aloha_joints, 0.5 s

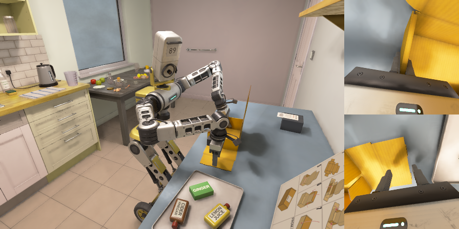R joints 96 57 -91 97 -83 91 -141, 460 -273 886, 0 7 -100, 2 -100 -7, 55. L joints 122 30 -125 120 76 -60 93, 457 112 878, 47 1 -88, 2 -100 0, 9. Torso joints 299. Base. Camera 584 -982 1434, -40 82 -42, 90 43 -2
[2.136, 0.532, -2.175, 2.087, 1.326, -1.056, 1.622, 0.08, 1.681, 0.986, -1.588, 1.689, -1.444, 1.591, -2.455, 0.50, 0.299, 0.000, 0.000, 0.000]

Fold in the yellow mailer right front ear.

[2.121, 0.529, -2.188, 2.082, 1.313, -1.048, 1.625, 0.04, 1.679, 0.980, -1.588, 1.686, -1.444, 1.590, -2.451, 0.50, 0.299, 0.000, 0.000, 0.000]
